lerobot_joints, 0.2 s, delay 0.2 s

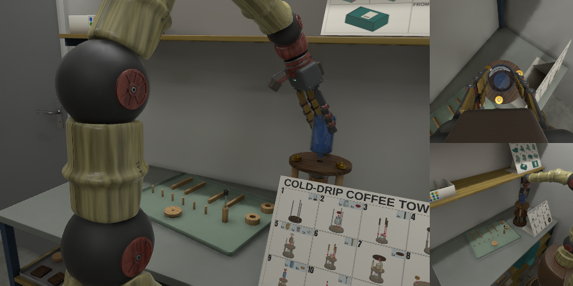R joints 25 2 18 89 -24 49 53, 576 -351 1195, 22 -45 -87, -91 -42 -1, 59. Torso joints 188. Base. Camera -361 -225 1397, 94 17 -28, 19 -98 2
{"j1.pos": 25.3, "j2.pos": 2.4, "j3.pos": 18.3, "j4.pos": 88.8, "j5.pos": -24.4, "j6.pos": 48.7, "j7.pos": 52.6, "grip.pos": 45, "t1.pos": 188.0, "forward.pos": 0.0, "left.pos": 0.0, "turn_left.pos": 0.0}

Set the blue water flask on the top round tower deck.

{"j1.pos": 25.3, "j2.pos": 2.6, "j3.pos": 18.8, "j4.pos": 89.1, "j5.pos": -24.7, "j6.pos": 47.8, "j7.pos": 53.1, "grip.pos": 37, "t1.pos": 188.0, "forward.pos": 0.1, "left.pos": -0.1, "turn_left.pos": 0.0}
